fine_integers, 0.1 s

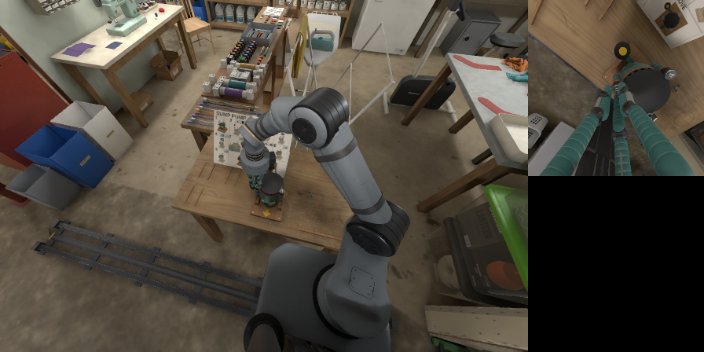R 398 320 215, 0 0 -100, 100 -7 0, 16. Base. Head 15 57. Camera 7 187 915, 52 14 -84, 25 -97 0
39773,32017,21453,-22991,-21378,-64,1557,0,0,0,2538,9996

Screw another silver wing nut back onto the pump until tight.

39895,31815,21454,-25086,-18937,121,4514,-1,13,0,2535,9995
